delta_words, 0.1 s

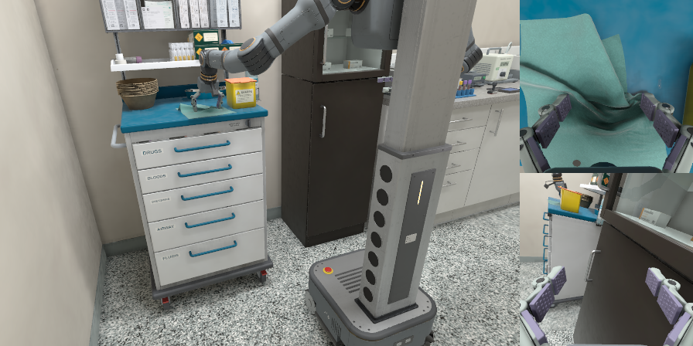R 598 272 1648, -99 7 10, 7 -26 96, 106. L -237 311 1381, -17 93 33, 89 1 45, 100. Camera 1297, -1 41 91, 100 3 0

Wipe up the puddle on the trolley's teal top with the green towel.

R left 1 L left 5 down 3 away 15 ccw 1 close 1
